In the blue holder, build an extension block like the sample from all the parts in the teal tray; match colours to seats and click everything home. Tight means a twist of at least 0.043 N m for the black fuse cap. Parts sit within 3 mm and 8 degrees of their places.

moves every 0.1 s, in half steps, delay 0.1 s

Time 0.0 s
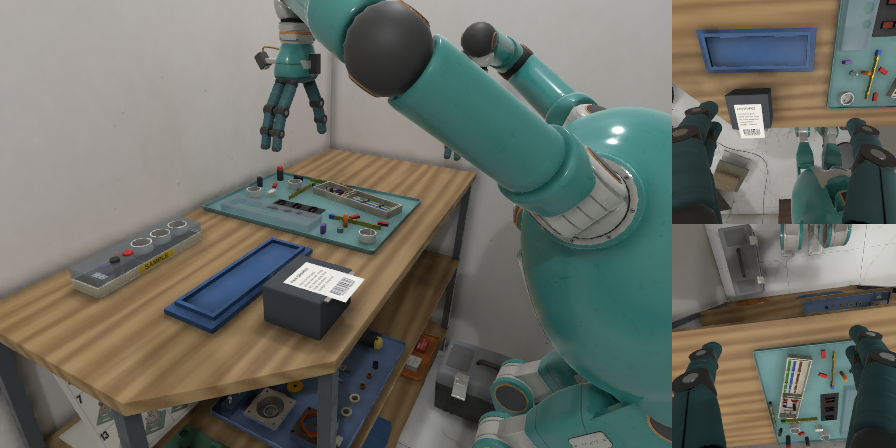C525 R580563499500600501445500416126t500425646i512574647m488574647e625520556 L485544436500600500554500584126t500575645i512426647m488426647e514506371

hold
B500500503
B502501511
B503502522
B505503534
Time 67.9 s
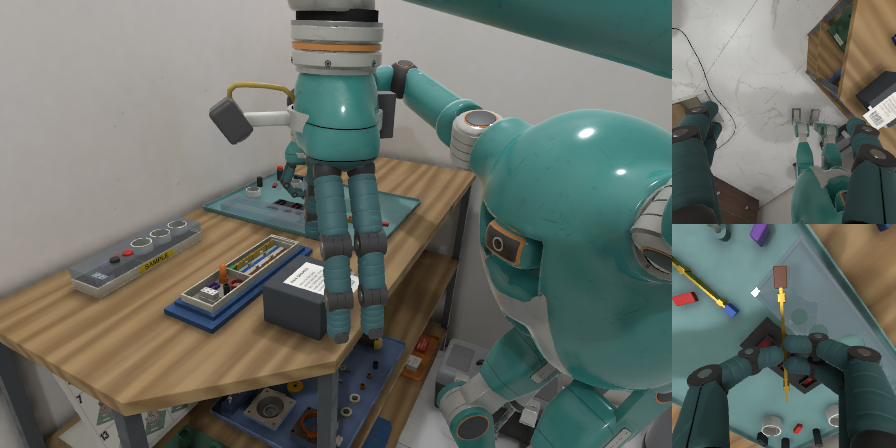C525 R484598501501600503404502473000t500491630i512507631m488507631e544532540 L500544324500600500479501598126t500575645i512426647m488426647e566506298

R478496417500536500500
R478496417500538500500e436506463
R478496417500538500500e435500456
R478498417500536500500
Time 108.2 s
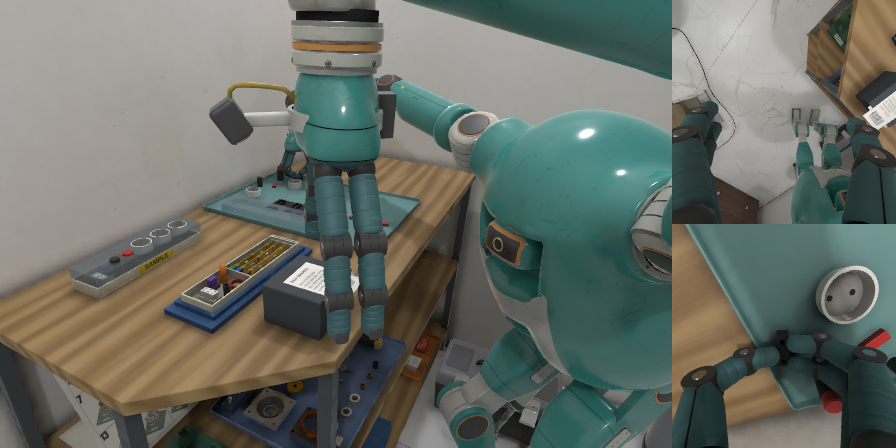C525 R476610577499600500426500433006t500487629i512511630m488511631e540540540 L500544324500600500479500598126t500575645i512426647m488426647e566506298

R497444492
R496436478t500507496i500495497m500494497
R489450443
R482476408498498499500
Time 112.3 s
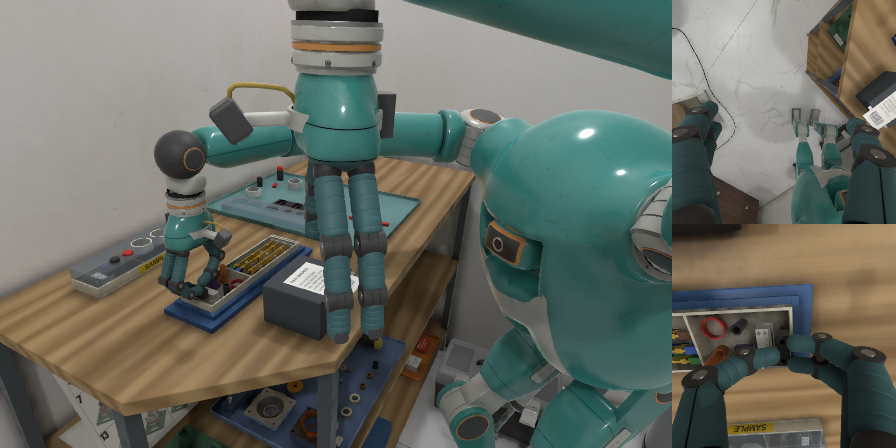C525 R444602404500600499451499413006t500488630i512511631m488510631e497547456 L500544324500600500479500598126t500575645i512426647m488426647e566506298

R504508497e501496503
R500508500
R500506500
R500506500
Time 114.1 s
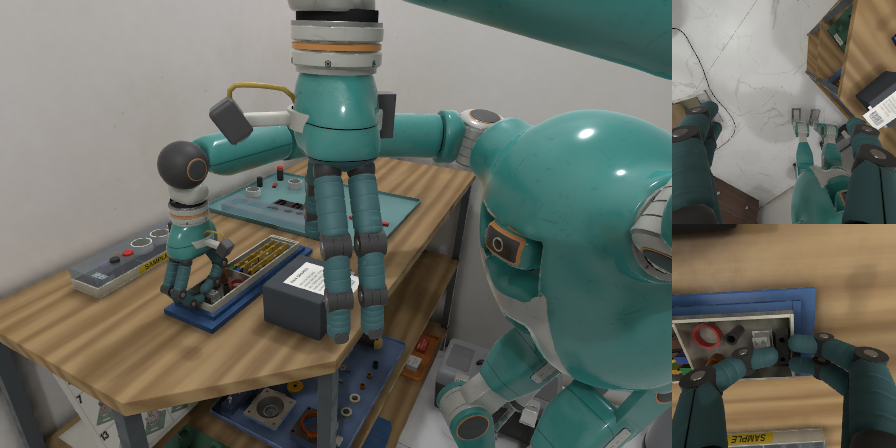C525 R445606403500600499451500413010t500485630i512513631m488513631e497548457 L500544324500600500479500598126t500575645i512426647m488426647e566506298

Ri500502500m500502500
hold
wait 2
R500486500
R498474499503498504500
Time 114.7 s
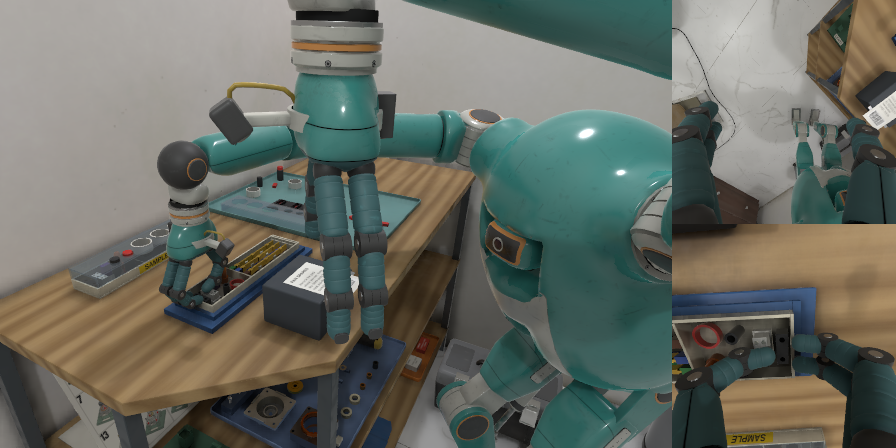C525 R445605403500600500451500413015t500483630i512515631m488515631e497548457 L500544324500600500479500598126t500575645i512426647m488426647e566506298

R495476493508498515500
R491492487512500524500t500501500
R493506487512500524500
R495516493511500517500
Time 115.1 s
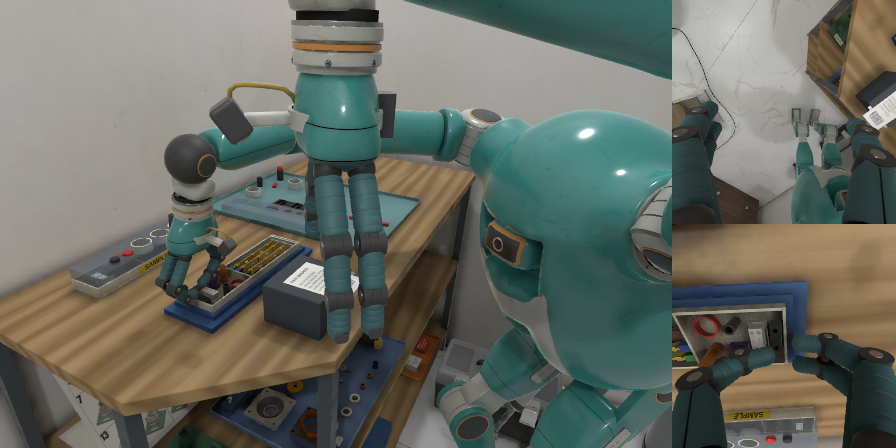C525 R444602402488599506452499412015t500483630i512515631m488515631e497545456 L500544324500600500479500598126t500575645i512426647m488426647e566506298

R497512496506500510500
hold
hold
R499506502
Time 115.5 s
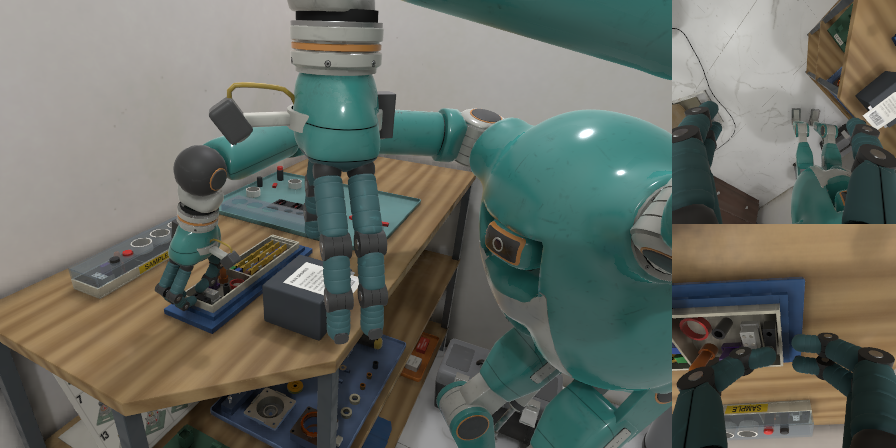C525 R443604401482598510452500412014t500484630i512515631m488515631e498545456 L500544324500600500479500598126t500575645i512426647m488426647e566506298

R499514502
R499518502
R500518500
R500520500
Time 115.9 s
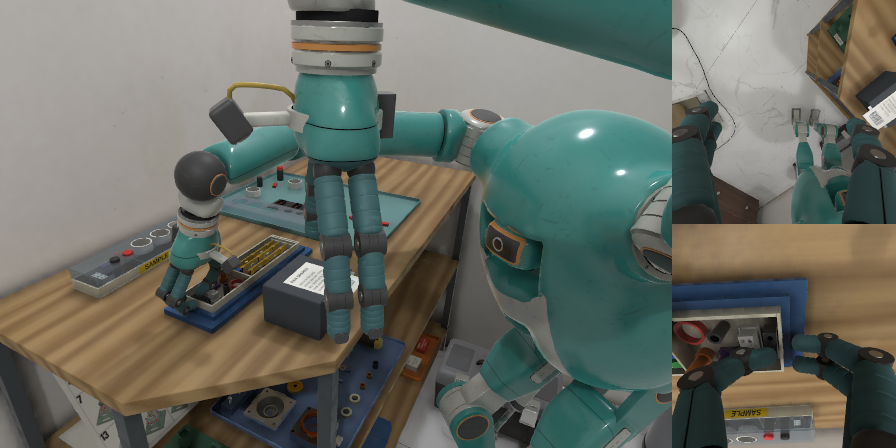C525 R443606402482598510452500412013t500485629i512515631m488515631e497547456 L500544324500600500479500598126t500575645i512426647m488426647e566506298

R500526500
R499532497t500498503
R499536497
Rt500497506
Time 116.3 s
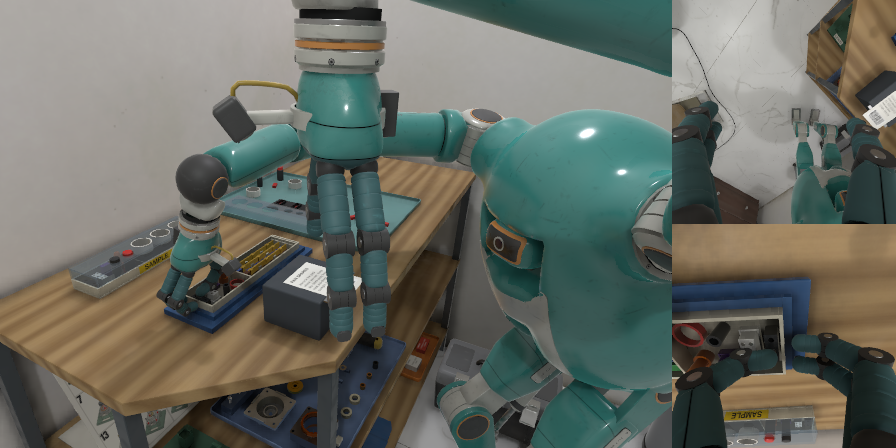C525 R443607402481598510452500412013t500485625i512515631m488515631e497548456 L500544324500600500479500598126t500575645i512426647m488426647e566506298

R500534496t500497507
Rt500496508
Rt500496509
R500532496
R500526496t500495510
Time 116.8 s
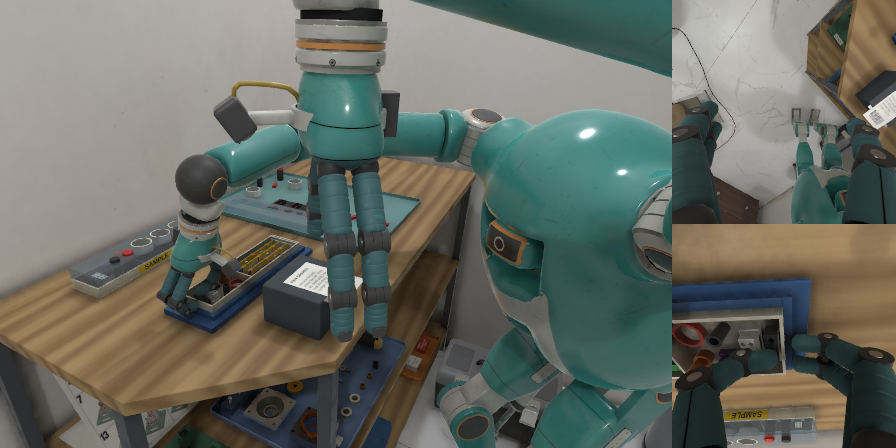C525 R443607402482598510452500412012t500486626i512515631m488515631e497548455 L500544324500600500479500598126t500575645i512426647m488426647e566506298

R500520496t500495510
R500514496t500494510
R499506497t500491509i500502500m500502500
R499490497t500490508
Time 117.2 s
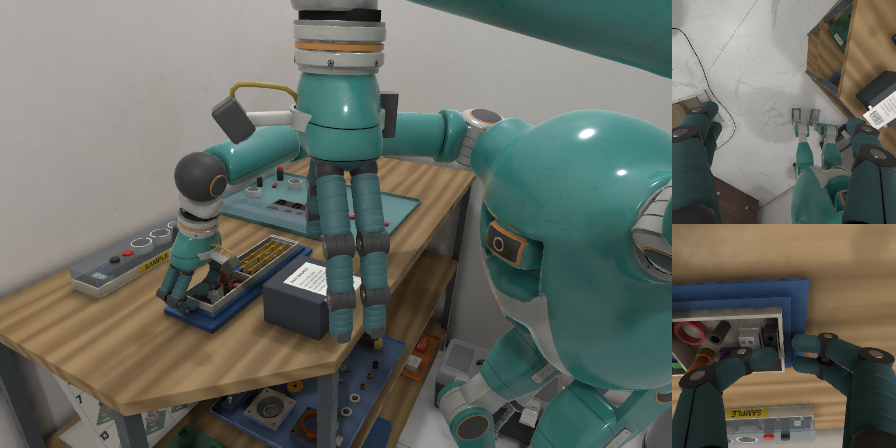C525 R443606402482598510452500412013t500485630i512515631m488515631e497547455 L500544324500600500479500598126t500575645i512426647m488426647e566506298

R500474504500502500500t500490506e503476508
R508460533500506500500t500492503
R518452561500510500500t500501497
R523466582498520499500t500505494
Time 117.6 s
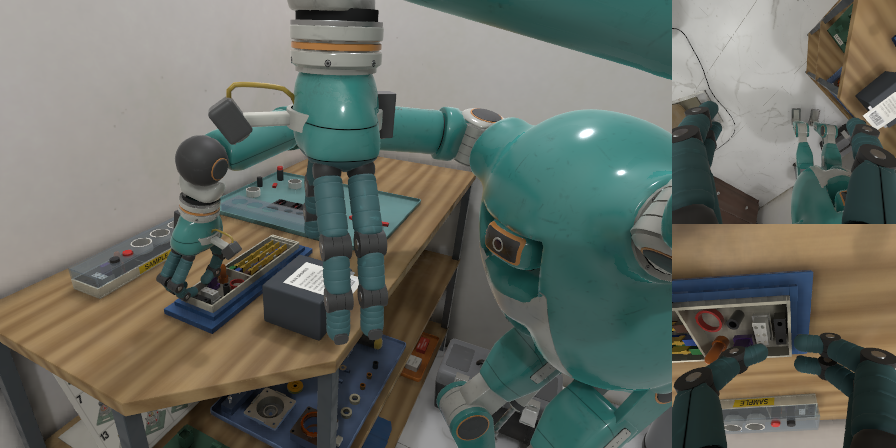C525 R444600406482598510450500414025t500475636i512517631m488517631e497543459 L500544323500600500479500598126t500575645i512426647m488426647e566506298

R525482587497530496500t500506494
R527494588496534494500
R526498585496536494500
R526502585497538496500e514492577
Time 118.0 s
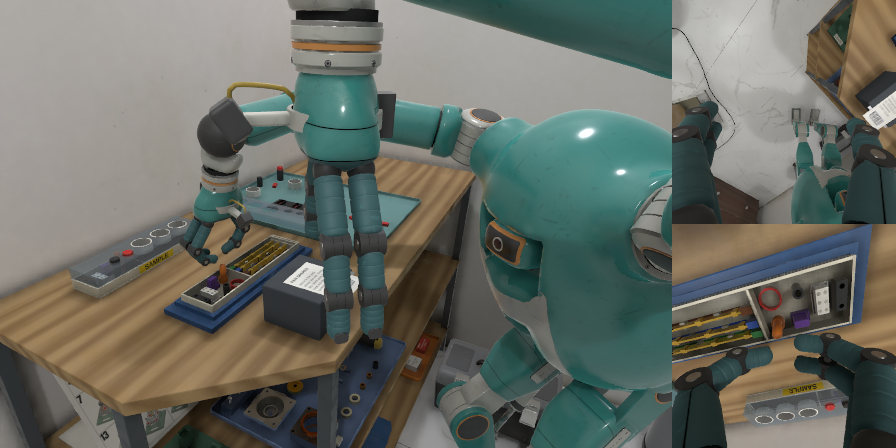C525 R450596425487598511432499427019t500481630i512517631m488517631e498540478 L500544324500600500479500598126t500575645i512426647m488426647e566506298

R525500583497536496500e520488575
R525500583496536495500
R524504584496536495500
R524506584497536496500
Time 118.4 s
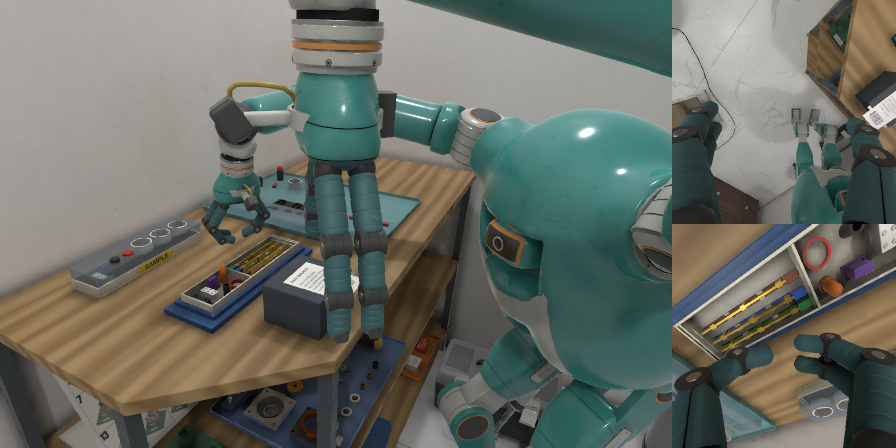C525 R456596443492599511415499448019t500481630i512517631m488517631e502538495 L500544324500600500479500598126t500575645i512426647m488426647e566505298

R524504584497538496500
R524504584495538497500
R524504584495536497500
R524504584496536498500e545490561
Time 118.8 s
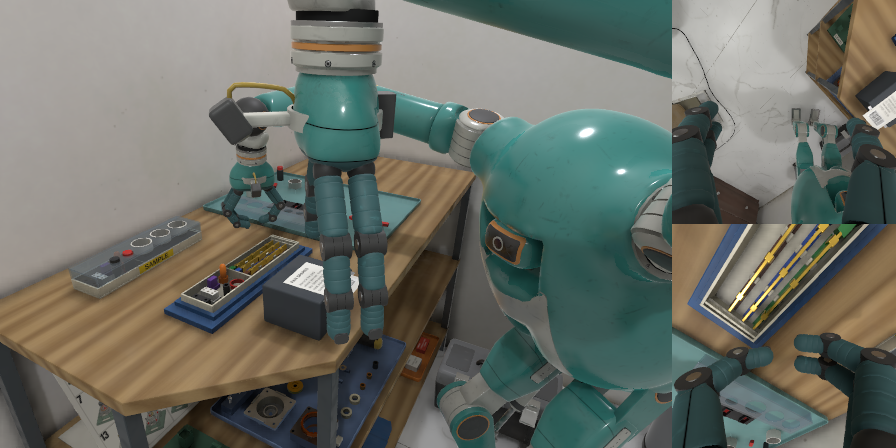C525 R462597463498600509403500477019t500481630i512517631m488517631e511538514 L500544324500600500479500598126t500575645i512426647m488426647e566505298

R524504584496536498500e550486560
R524504584496536500500
R526504585496536500500
R526504585496536500500
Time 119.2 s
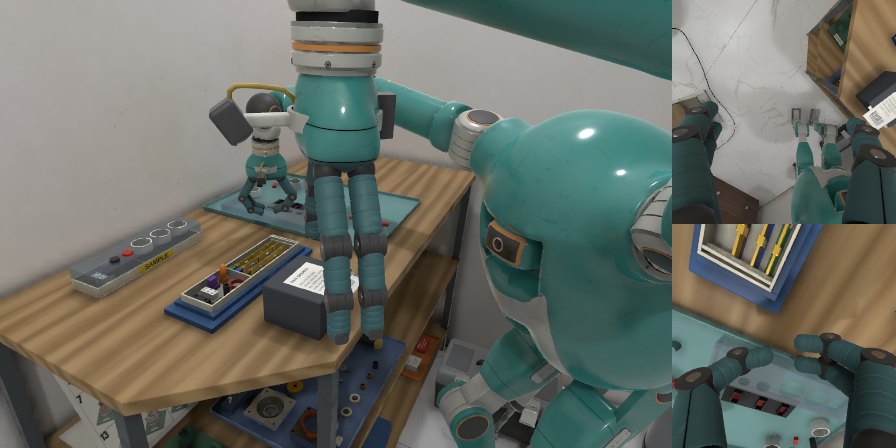C525 R466598479500600507400499501019t500481630i512517631m488517631e520536524 L500544324500600500479500598126t500575645i512426647m488426647e566506298

R526504585496536500500
R524504584496536500500
R524504584496536500500
R526504585496534500500
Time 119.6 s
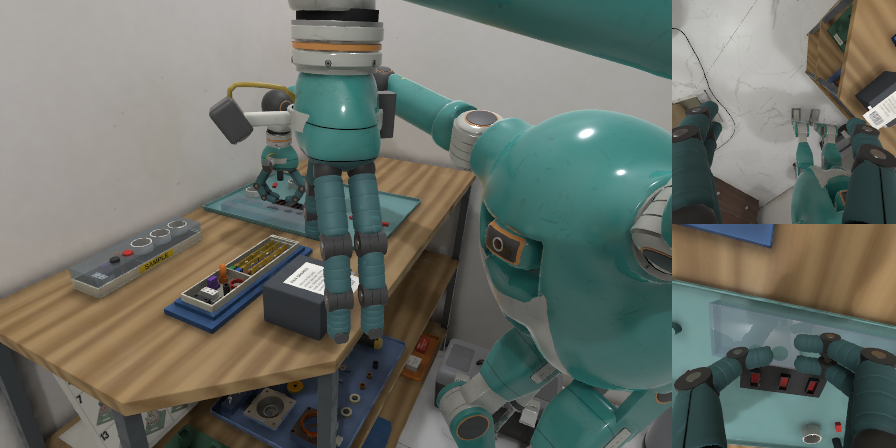C525 R472599497501600503404500528019t500481630i512517631m488517631e533535534 L500544324500600500479500598126t500575645i512426647m488426647e566506298

R527506588497528501500
R523510577499520502500
R519514564499512502500
R513522540
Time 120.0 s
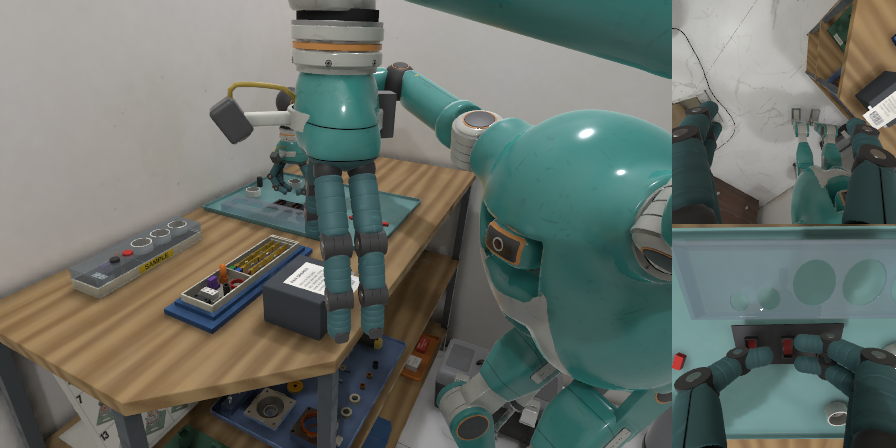C525 R477601515500600500411500545019t500481630i512517631m488517631e545532541 L500544324500600500479500598126t500575645i512426647m488426647e566506298

R506526519
R502520505
hold
hold
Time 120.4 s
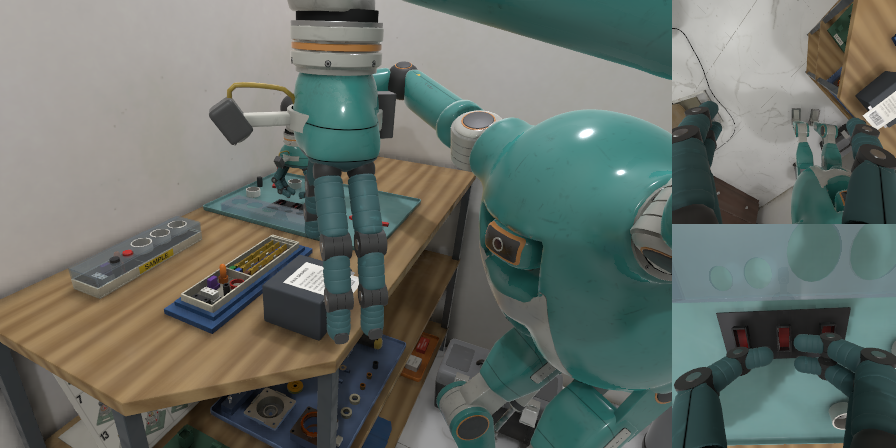C525 R479605519500600500411500546019t500481630i512517631m488517631e548532542 L500544324500600500479500598126t500575645i512426647m488426647e566506298

hold
R499512497
R499524497501502498500
R500528500
R500526500
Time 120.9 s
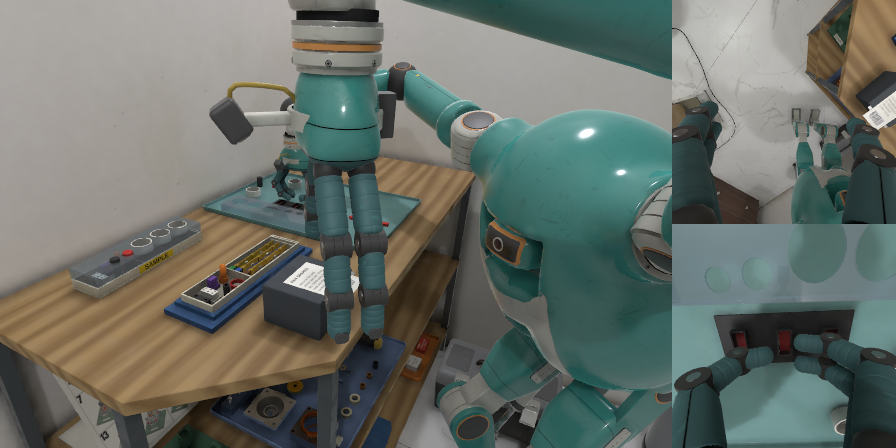C525 R479607518500600500412500547019t500481630i512517631m488517631e547532542 L500544324500600500479500598126t500575645i512426647m488426647e566506298

R500520500
R500514500
hold
hold
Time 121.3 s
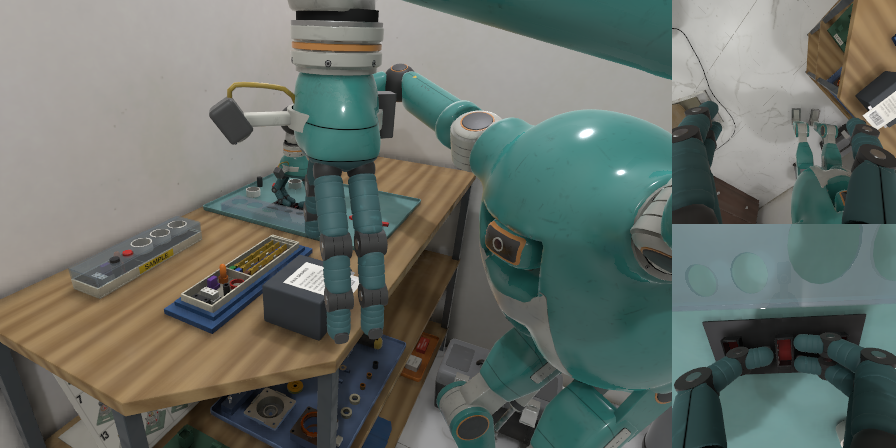C525 R479612518501600501412500547018t500481630i512517631m488517631e546533541 L500544324500600500479500598126t500575645i512426647m488426647e566506298

Rt500503500i500495500m500495500
Rt500504500
Rt500504500i500494500m500495500
Rt500499499i500499499m500499499
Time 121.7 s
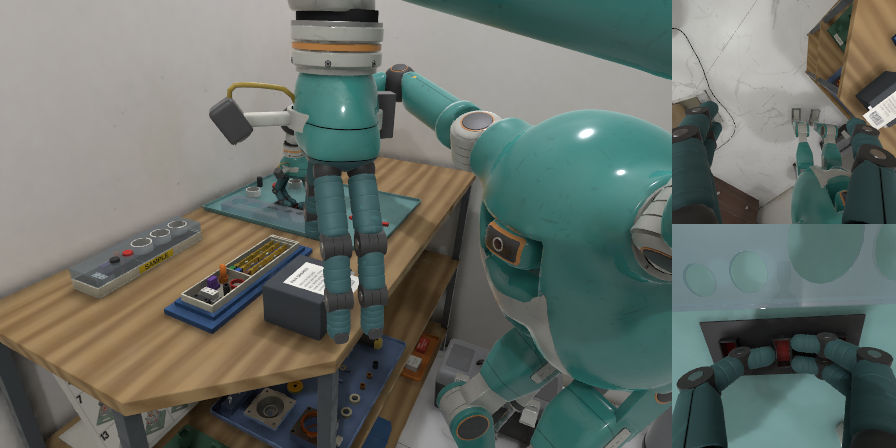C525 R478612518501600501412500547013t500484630i512514631m488514631e546533541 L500544324500600500479500598126t500575645i512426647m488426647e566506298

Rt500503498i500497498m500497498
Rt500507495i500494496m500494496
Rt500506496i500495497m500495497
Rt500502499i500498499m500498499
R500502500t500502499
hold
Rt500504498i500497499m500497499
R500500500
R500486500t500505498i500496499m500496499
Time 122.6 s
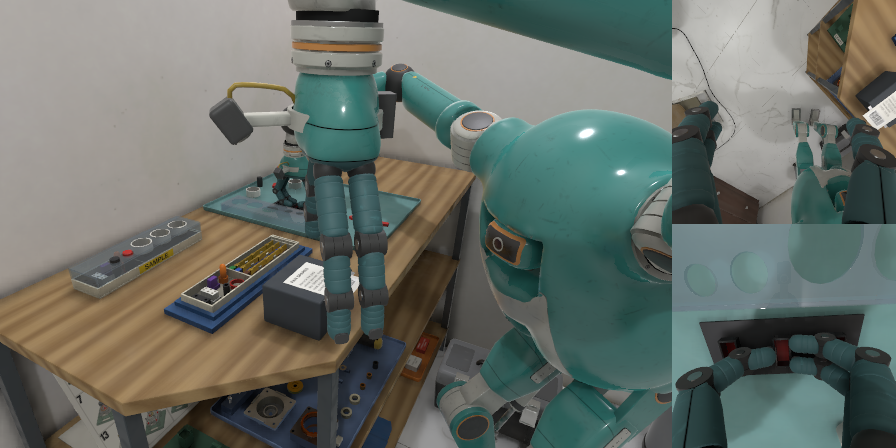C525 R479612518501600501412500547011t500484629i512513630m488513630e546533541 L500544324500600500479500598126t500575645i512426647m488426647e566506298

R499468497t500506497i500495498m500495498
R497448487499498502500t500507497
R495440470499492502500t500508496i500494497m500494497
R491454439498474499500i500493497m500493497
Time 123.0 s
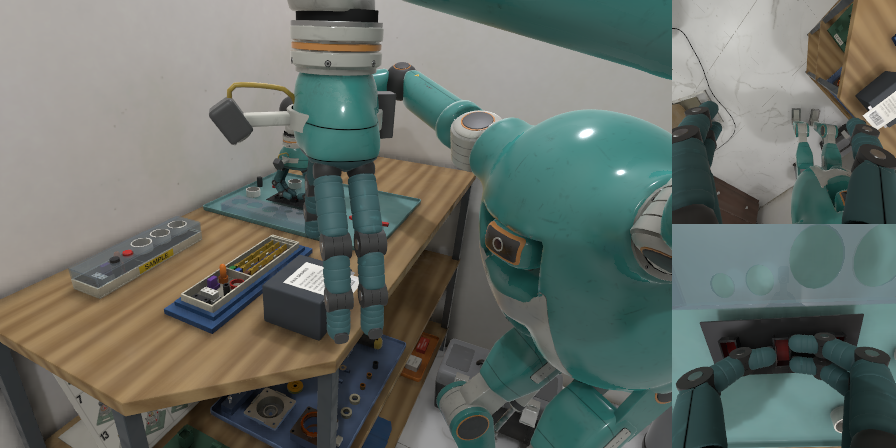C525 R478604517500600500411500546011t500484629i512512631m488512630e547532541 L500544324500600500479500598126t500575645i512426647m488426647e566506298

R486474410499452497500t500509495
R481486396498438499500
R482490394498434499500e442502468
R484490395498432499500t500510494i500492496m500492496e439500462
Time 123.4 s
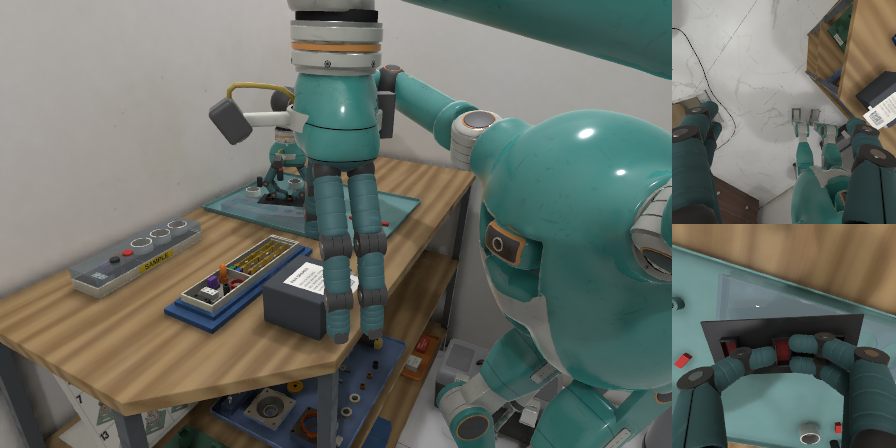C525 R475598498501600499401501511011t500484630i512512631m488512631e539534538 L500544324500600500479500598126t500575645i512426647m488426647e566506298

R484488395498430499500e440506460
R486494396498430499500
R484492395498432499500
R484490395498432499500
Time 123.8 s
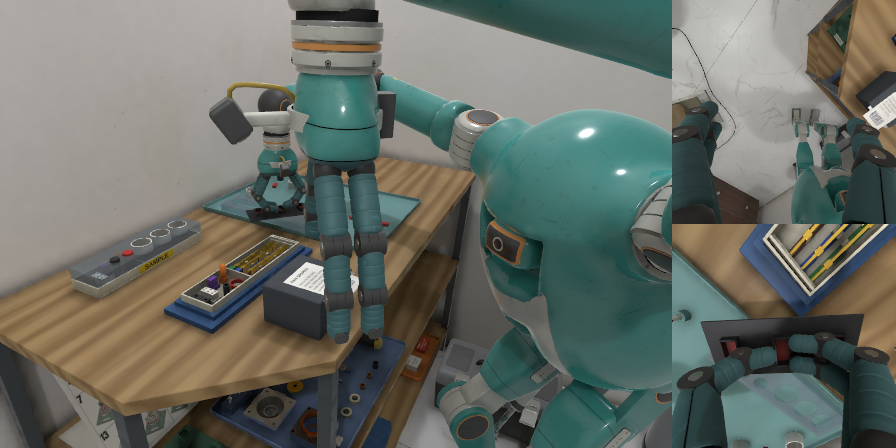C525 R472596475502600499409501459011t500484630i512512631m488512631e525535529 L500544324500600499479501598126t500575645i512426647m488426647e566506298

R485492398498432499500
R486494401498436499500
R486496405498442499500e451502430
R487502419500460500500
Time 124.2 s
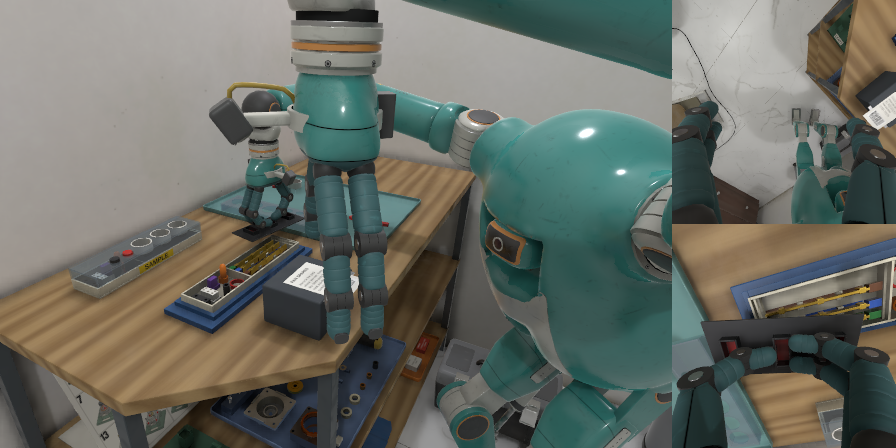C525 R469594453503600500439502421011t500484630i512512631m488512631e512538515 L500544324500600499479501598126t500575645i512426647m488426647e566506298

R490512436500478500500
R495524466
R498530490
R500520500
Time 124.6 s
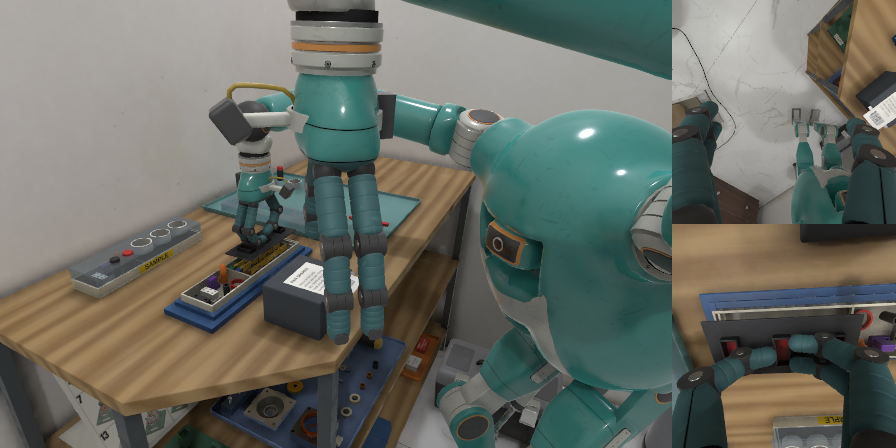C525 R467598442503600500451502413011t500484630i512512631m488512631e505539504 L500544324500600500479500598126t500575645i512426647m488426647e566506298

hold
hold
hold
R503504499502498501500
R504508497
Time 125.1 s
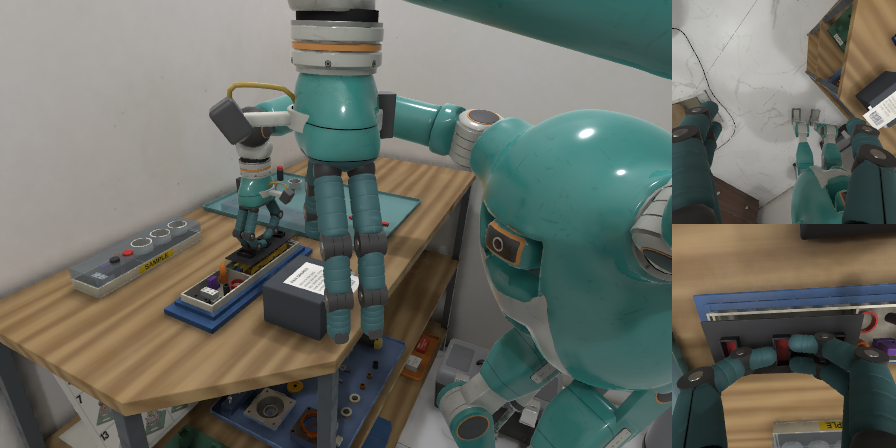C525 R467600442503600500451502413011t500484630i512512631m488512631e505540504 L500544324500600500479500598126t500575645i512426647m488426647e566506298

R502512496502500501500
R501514498
R500512500
R500508500
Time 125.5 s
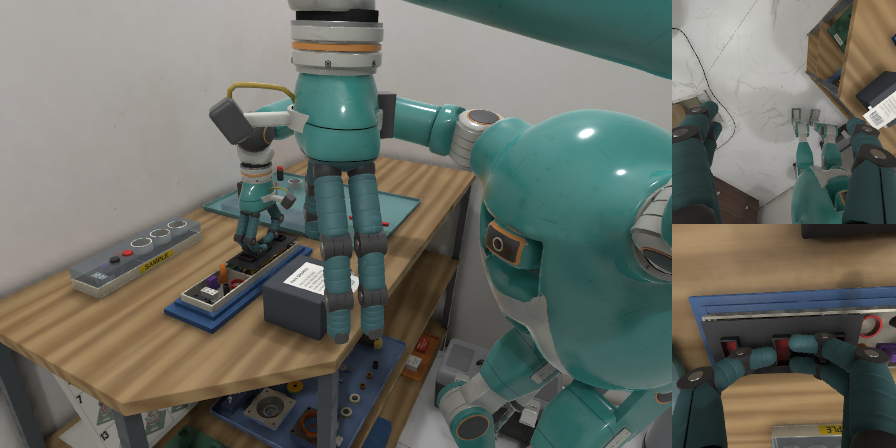C525 R467602441503600501452503413011t500484630i512512631m488512631e505541504 L500544324500600500479500598126t500575645i512426647m488426647e566506298

R498504499
R496504498
R494504499
R496506500
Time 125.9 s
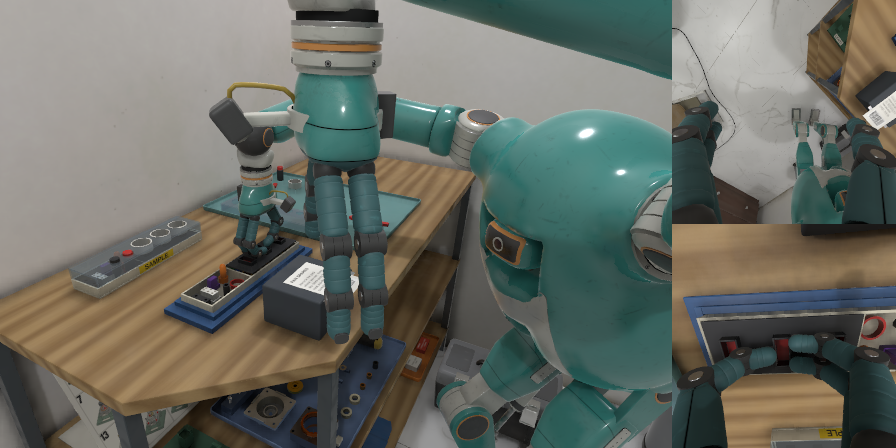C525 R467603441503600501452503413011t500484630i512512631m488512631e504542503 L500544324500600500479500598126t500575645i512426647m488426647e566506298

R498506499501500503500
R503504499
R503502499500500504500
R502502501500500504500
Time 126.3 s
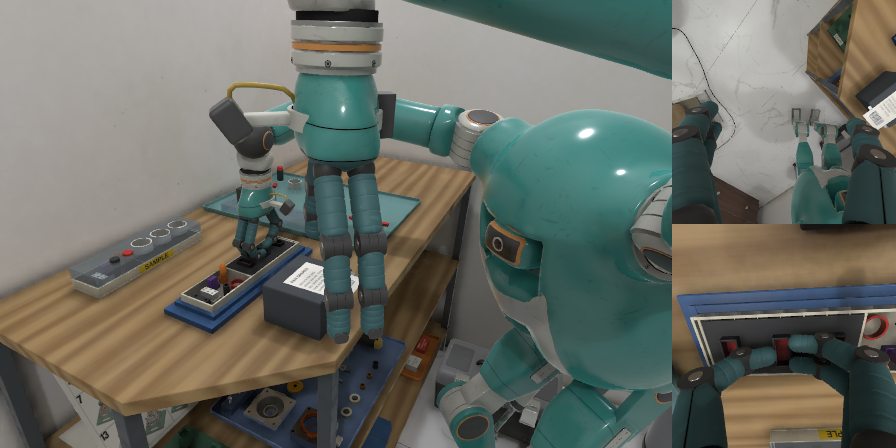C525 R466604441502600502452502413011t500484630i512512631m488512631e504542503 L500544324500600500479500598126t500575645i512426647m488426647e566506298

hold
hold
hold
R500502500
Rt500508495i500494497m500494497
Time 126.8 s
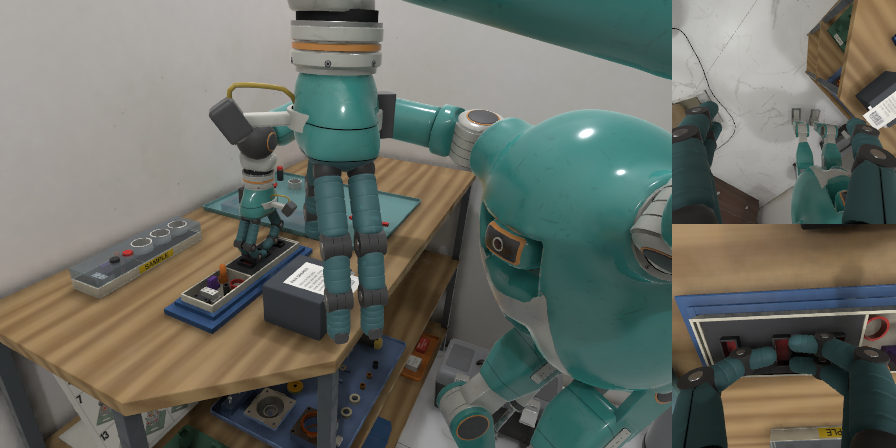C525 R467605441500600502451501413011t500484630i512512631m488512631e505542504 L500544324500600500479500598126t500575645i512426647m488426647e566506298

R500502500t500503498i500498499m500498499
Rt500499500i500501500m500501500
Rt500498500i500502500m500502500
Rt500496500i500504500m500504500
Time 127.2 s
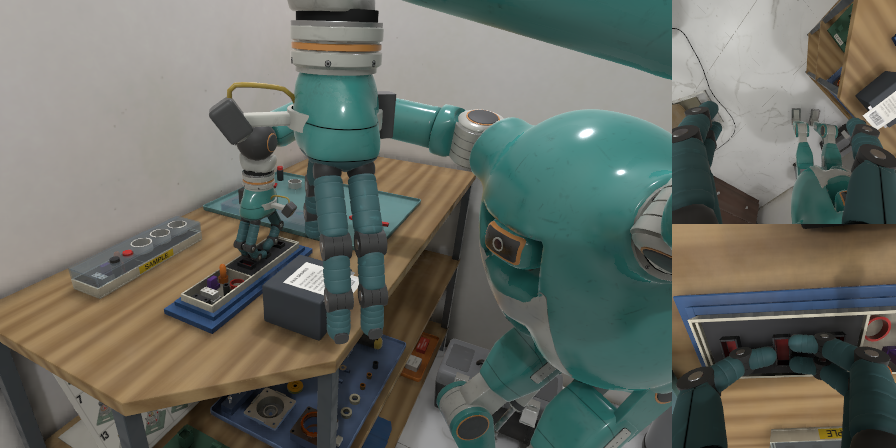C525 R467605441500600502451501413011t500484630i512513631m488513631e505542504 L500544324500600500479500598126t500575645i512426647m488426647e566506298

Ri500505500m500505500
Rt500498500
hold
Rt500501500
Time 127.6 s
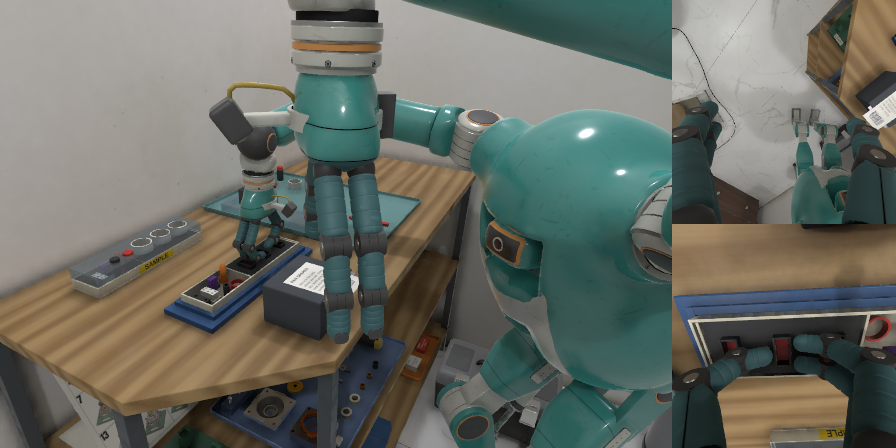C525 R467605441500600502452501413020t500481630i512517631m488517631e505542504 L500544324500600500479500598126t500575645i512426647m488426647e566506298

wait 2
R499482506t500502499i500499499m500499499
R499468520500502500500t500505498i500496498m500496498
R496470547500510500500t500502499i500498499m500498499
R494482578500522500500t500504498i500496499m500496499
